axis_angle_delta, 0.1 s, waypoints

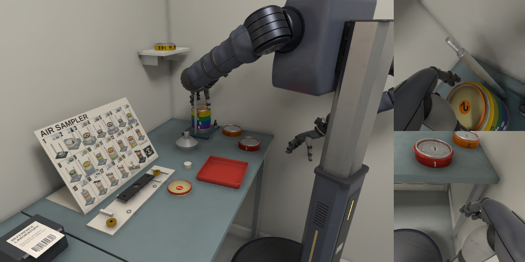R 150 -201 -13, -7 37 -93, 100 -3 -8, 96, tips 15 -12 123, 21 106 124, 4 106 125, -13 107 122, -28 104 102. L 628 8 152, 0 2 -100, -99 -13 0, 96, tips 15 11 123, 24 -104 125, 6 -104 126, -10 -41 59, -21 -40 53. Camera -404 827 572, 73 -56 -40, -61 -79 -1

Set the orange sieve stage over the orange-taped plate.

right position: 0.0 0.0 0.0; rotation: -0.16 -0.99 0.03 0.6; thumb: 0.0 0.0 0.0; index: 0.0 0.0 0.0; middle: 0.0 0.0 0.0; ring: 0.0 0.0 0.0
left position: -0.1 0.0 -0.1; thumb: 0.0 0.2 0.0; index: 0.0 -0.2 0.0; middle: 0.0 -0.2 0.0; ring: 0.0 0.1 0.5; little: 0.1 0.1 0.5
